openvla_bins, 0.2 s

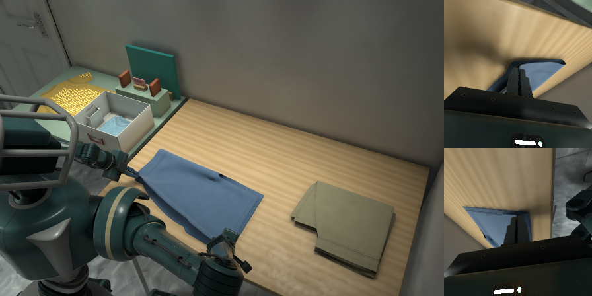R 18 320 1288, 11 23 97, -43 89 -16, 3. L -336 102 1548, 60 39 70, 30 -92 26, 3. Base. Camera 1958, -6 -72 -69

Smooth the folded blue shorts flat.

134 114 128 123 127 129 3 131 120 128 128 127 129 2 128 128 128
